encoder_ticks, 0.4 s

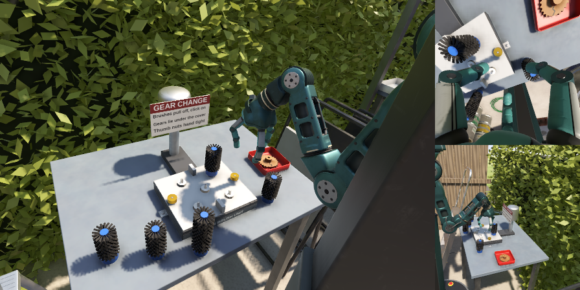R joints -50 6 132 23 -102 156, 258 280 180, 0 1 -100, -6 -100 -1, 76, tips 0 -46 152, 40 23 152, -40 23 152. Torso joints 761. Base. Camera -390 206 624, 79 22 -57, 33 -94 10
1478,2114,3550,2311,884,3824,76,0,-46,152,40,23,152,-40,23,152,761,0,0,2048

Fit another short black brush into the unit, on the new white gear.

1635,1990,3616,2393,881,3697,76,0,-46,152,40,24,152,-41,23,152,761,0,0,2048
